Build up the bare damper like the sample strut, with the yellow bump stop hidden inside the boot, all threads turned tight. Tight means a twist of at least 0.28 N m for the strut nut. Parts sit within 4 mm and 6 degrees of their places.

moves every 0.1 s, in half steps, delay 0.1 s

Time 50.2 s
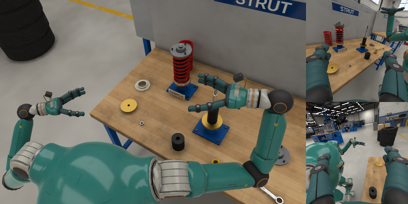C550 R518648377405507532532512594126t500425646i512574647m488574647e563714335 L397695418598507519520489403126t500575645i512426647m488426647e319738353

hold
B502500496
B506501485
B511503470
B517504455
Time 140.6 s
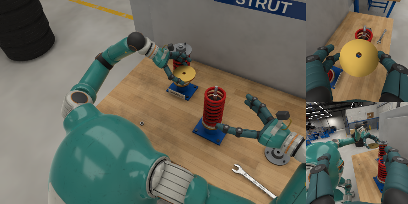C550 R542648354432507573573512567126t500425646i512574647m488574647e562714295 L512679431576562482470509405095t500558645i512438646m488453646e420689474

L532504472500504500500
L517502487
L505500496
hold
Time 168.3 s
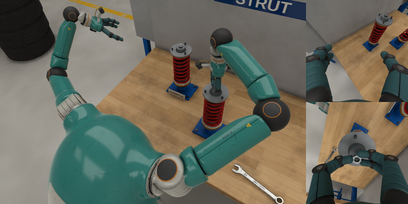C550 R542688417500600500511500599010t500483629i512508630m488514631e564644348 L435675513576561520525500403118t500568645i512433646m488433647e359694462

hold
R500504500t500506498m500494497
R500506500t500507497i500495498m500492496
R500508500
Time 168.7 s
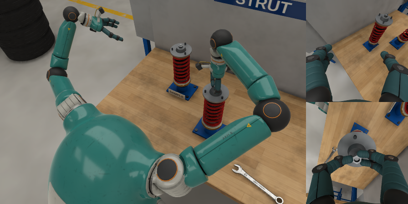C550 R542688417500600500511500599010t500484629i512508630m488514631e564645348 L435675513576561520525500403118t500568645i512433646m488433647e359694462

R500508500500506500500i500495497
R502506501500546500500e498490496
R502504501500590500500
R502504501498610499500
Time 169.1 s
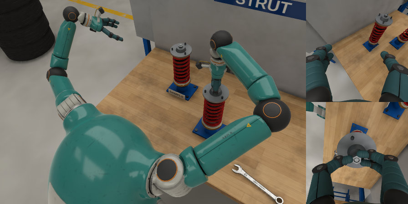C550 R541689417500600501533500594010t500483629i512508630m488514630e564644347 L435675513576561520525500403118t500568645i512433646m488433647e359694462

R502504501498614499500
R503504499500614500500e494482494
R501504498501614498500
R501504498498614499500
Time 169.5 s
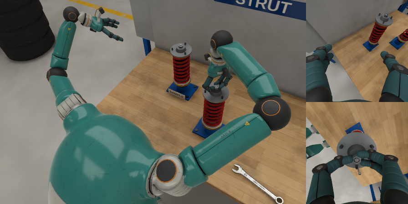C550 R542689418500600501592500539010t500484629i512508630m488514630e563641347 L435675513576561520525500403118t500568645i512433646m488433647e359694462

R501504498500614500500
R500504500500614500500e493482496
R498504499500614500500
R498504499500616500500
